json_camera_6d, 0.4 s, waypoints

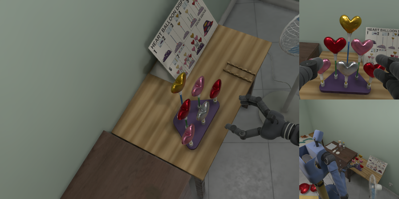R 336 55 1295, -77 -29 57, 52 -81 29, 100, tips 0 -62 177, 15 60 178, -15 60 178. Base. Camera 1526, -16 -43 -89
{"arm": {"position": [0.336, 0.055, 1.295], "rotation": [-0.380, -0.514, -0.769, 0.516, -0.808, 0.285], "gripper": 0.100, "thumb": [0.000, -0.062, 0.177], "index": [0.015, 0.060, 0.178], "middle": [-0.015, 0.060, 0.178]}, "base": [0.000, 0.000, 0.000]}

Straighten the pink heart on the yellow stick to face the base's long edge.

{"done": true}
